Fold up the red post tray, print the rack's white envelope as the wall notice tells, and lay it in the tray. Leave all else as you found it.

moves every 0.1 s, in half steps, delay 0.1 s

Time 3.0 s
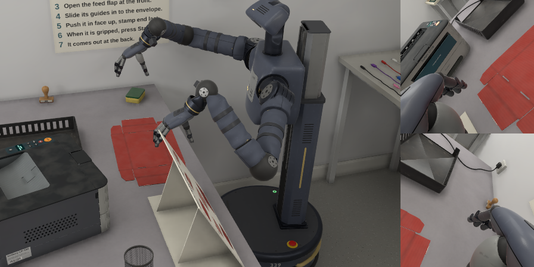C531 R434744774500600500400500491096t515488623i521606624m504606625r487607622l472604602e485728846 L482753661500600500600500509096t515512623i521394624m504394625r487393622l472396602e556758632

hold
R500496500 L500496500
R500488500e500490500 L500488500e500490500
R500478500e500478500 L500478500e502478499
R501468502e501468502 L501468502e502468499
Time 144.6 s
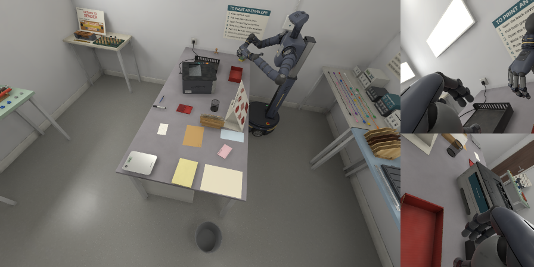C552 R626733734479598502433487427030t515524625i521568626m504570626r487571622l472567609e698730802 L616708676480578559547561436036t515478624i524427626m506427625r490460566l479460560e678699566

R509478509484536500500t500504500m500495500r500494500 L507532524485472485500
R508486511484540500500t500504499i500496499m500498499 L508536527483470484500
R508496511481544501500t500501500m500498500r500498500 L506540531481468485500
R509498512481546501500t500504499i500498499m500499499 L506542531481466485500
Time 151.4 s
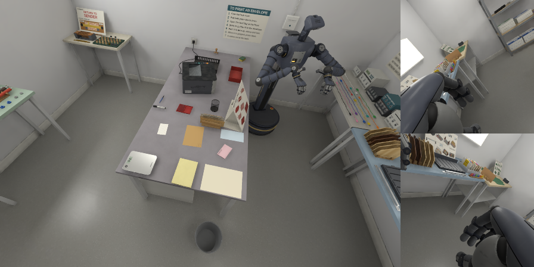C552 R739728564520596480537473411017t515531624i521562626m504563625r487563622l472565609e658739612 L796728564491589454504546589036t515478624i524427626m506427625r490460566l479460560e870719647

L518502480480496496500
L513502484485498499500
hold
L504500497
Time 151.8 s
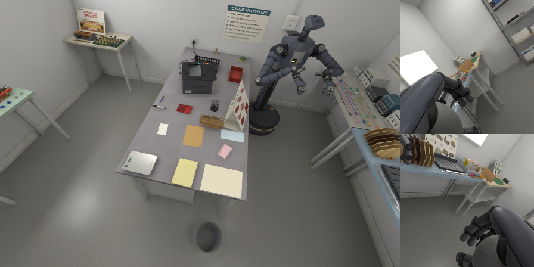C552 R739728564520596480537473411017t515531624i521562626m504563625r487563622l472565609e658739612 L799728560494583445504556583036t515478624i524427626m506427625r490460566l479460560e870721650

hold
hold
hold
Le486526504
L497500501e471554512
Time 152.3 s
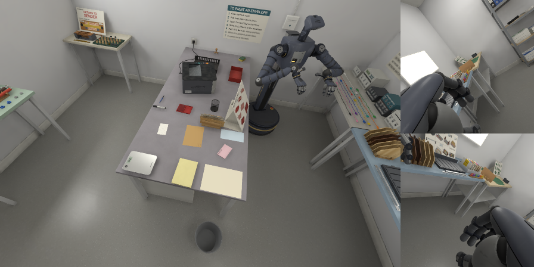C552 R738728564520596480537473411017t515531624i521562626m504563625r487563622l472565609e658739612 L800728560494583444504556583036t515478624i524427626m506427625r490460566l479460560e870723651

L497500501e460566515
Le455568517
Le448568517
Le440568515
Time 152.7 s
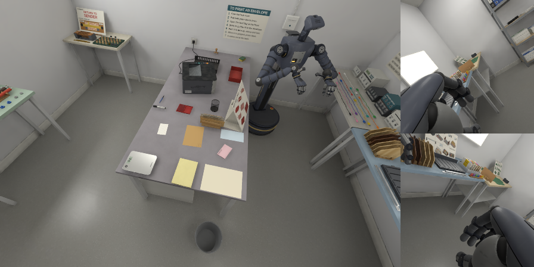C552 R739728564520596480537473411017t515531624i521562626m504563625r487563622l472565609e658739612 L799728560493583445504556583036t515478624i524427626m506427625r490460566l479460560e860738654

Le432566516
Le426564515
Le418558513
Le413554510
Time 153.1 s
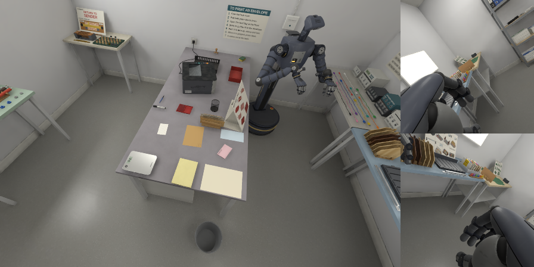C552 R739728564520596480537473411017t515531624i521562626m504563625r487563622l472565609e658739612 L799728560493583445504556583036t515478624i524427626m506427625r490460566l479460560e848748656

Le407548509
L500500500e403540507
Le398532504
Le394526502
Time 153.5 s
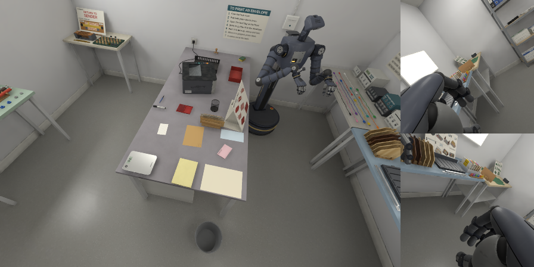C552 R739728564520596480537473411017t515531624i521562626m504563625r487563622l472565609e658739612 L799728560493583445504556583036t515478624i524427626m506427625r490460566l479460560e822761658

Le424514502
hold
hold
hold
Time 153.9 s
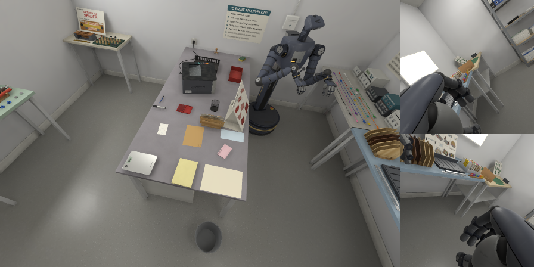C552 R738728564521596480537473411017t515531624i521562626m504563625r487563622l472565609e658739612 L799728560493583444504556583036t515478624i524427626m506427625r490460566l479460560e813762658

hold
hold
B501500500
B504500499
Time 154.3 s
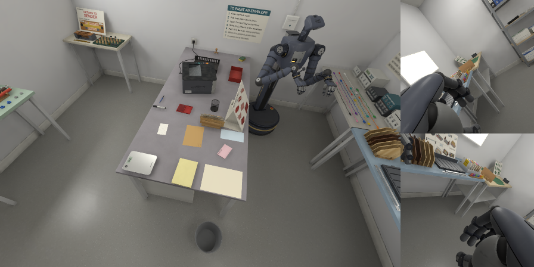C552 R738728564520596480537473411017t515531624i521562626m504563625r487563622l472565609e658739612 L799728560494583444504556583036t515478624i524427626m506427625r490460566l479460560e813762658

B508500499
L501502498 B511500498
B514500498
B518500497
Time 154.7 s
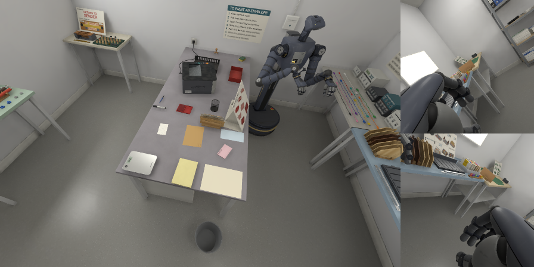C552 R739728560520596480537473411017t515531624i521562626m504563625r487563622l472565609e659739608 L800728556493583444504556583036t515478624i524427626m506427625r490460566l479460560e813762653

B521500496
B523500496
B526500496
B530500495
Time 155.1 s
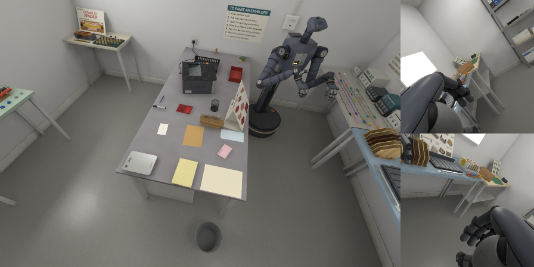C552 R739728552520596479536473411017t515531624i521562626m504563625r487563622l472565609e659739602 L800728548493583445505556583036t515478624i524427626m506427625r490460566l479460560e814762646

B533500494
B536500494
B539500494
B542500493
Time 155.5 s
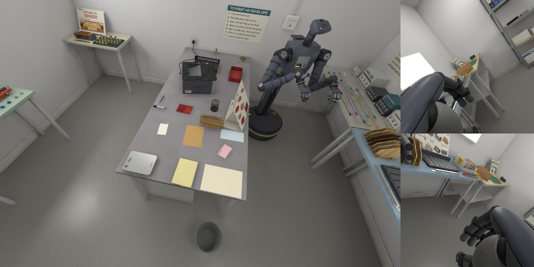C552 R739728538520596479535473410017t515531624i521562626m504563625r487563622l472565609e660739589 L800728533492583445506556583036t515478624i524427626m506427625r490460566l479460560e816762631

B544500493
B546500493
B549500492
B552499491
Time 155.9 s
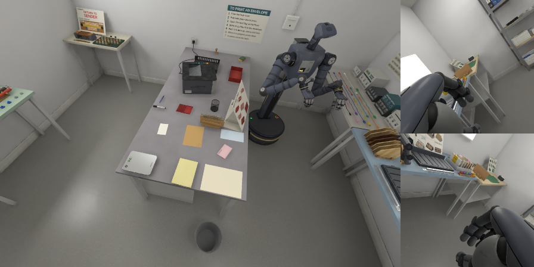C552 R739728516519596479533473409017t515531624i521562626m504563625r487563622l472565609e661739566 L799728510491583445508556583036t515478624i524427626m506427625r490460566l479460560e818762604

B554499491
B556499492
B559500492
B561500492
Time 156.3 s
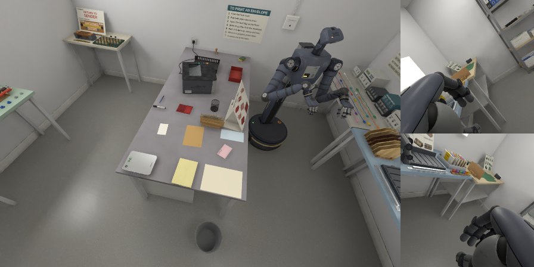C552 R737728493519596478530473408017t515531624i521562626m504563625r487563622l472565609e661739544 L797728484489583445510556582036t515478624i524427626m506427625r490460566l479460560e819762577

B562499490
B564499489
B566499491
B567499491
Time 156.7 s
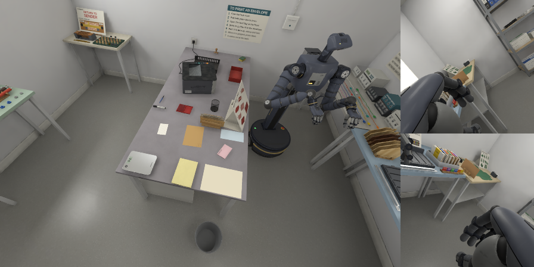C552 R735728465518596478527473408017t515531624i521562626m504563625r487563622l472565609e661739519 L795728455488583445513556582036t515478624i524427626m506427625r490460566l479460560e819762547

B569499490
B570499490
B571499490
B572499490
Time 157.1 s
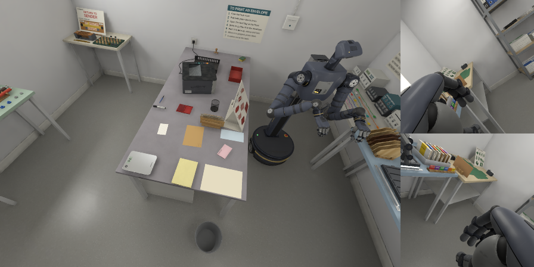C552 R732728435517596477524473407017t515531624i521562626m504563625r487563622l472565609e659739491 L792728423486583446516556582036t515478624i524427626m506427625r490460566l479460560e819762514

B573499489
B574499489
B575499489
B575499489
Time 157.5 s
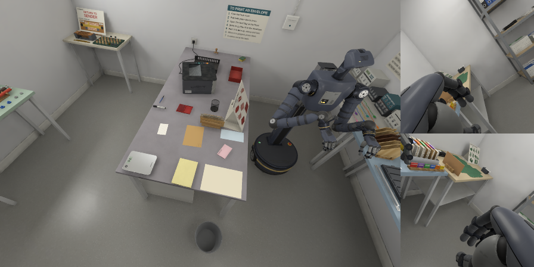C552 R728728403516596476521473406017t515531624i521562626m504563625r487563622l472565609e657739461 L787728389484583447518556581036t515478624i524427626m506427625r490460566l479460560e817762479

B575499489
B575499489
B575499489
B575499489
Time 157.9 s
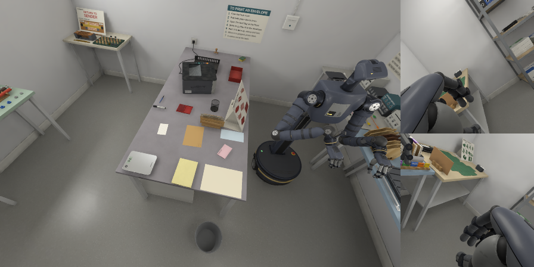C552 R722728371516596476517473405017t515531624i521562626m504563625r487563622l472565609e653739432 L781728355482583447521556580036t515478624i524427626m506427625r490460566l479460560e814762443

B575500489
B575500489
B574499487
B573499487
